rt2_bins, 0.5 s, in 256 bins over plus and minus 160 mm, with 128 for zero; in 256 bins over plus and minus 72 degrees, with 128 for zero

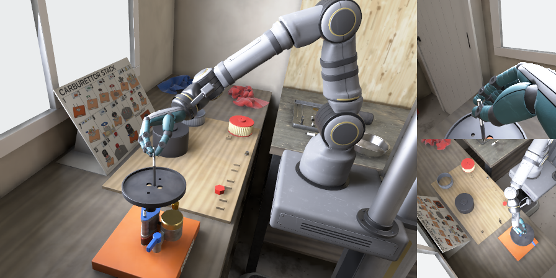R 443 291 1089, -23 77 -60, 94 34 7, 0, tips 13 33 105, 20 46 105, 6 46 105. Base. Camera 209 779 1430, 21 -84 -49, -95 -29 9

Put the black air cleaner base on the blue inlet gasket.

0 128 135 116 127 128 128 254 128 128 128 128 128 128 128 128 128 128 128 128
